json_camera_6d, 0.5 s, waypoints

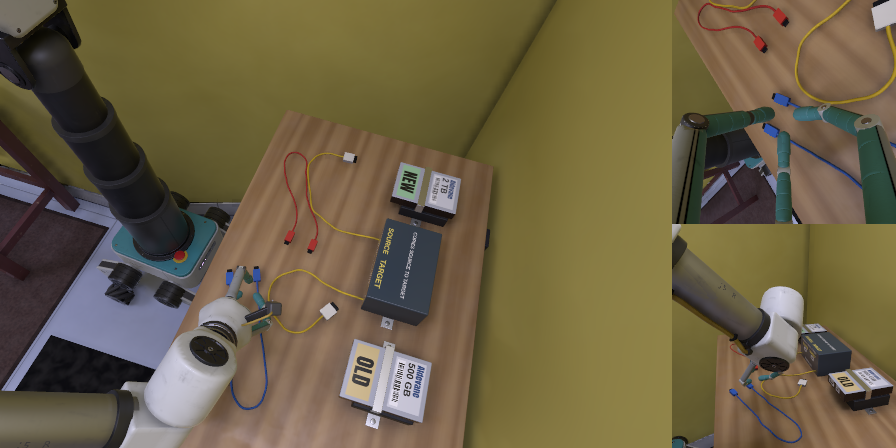R -165 125 728, -1 -16 99, -11 98 16, 24, tips 0 -19 200, 16 9 199, -16 9 199. Camera 781, 8 -48 -87
{"arm": {"position": [-0.165, 0.125, 0.728], "rotation": [0.994, 0.110, 0.030, -0.113, 0.981, 0.157], "gripper": 0.024, "thumb": [0.000, -0.019, 0.200], "index": [0.016, 0.009, 0.199], "middle": [-0.016, 0.009, 0.199]}}

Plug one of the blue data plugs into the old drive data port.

{"arm": {"position": [-0.164, 0.108, 0.797], "rotation": [0.984, -0.104, 0.143, 0.079, 0.983, 0.168], "gripper": 0.025, "thumb": [0.000, -0.019, 0.200], "index": [0.016, 0.010, 0.199], "middle": [-0.016, 0.009, 0.199]}}
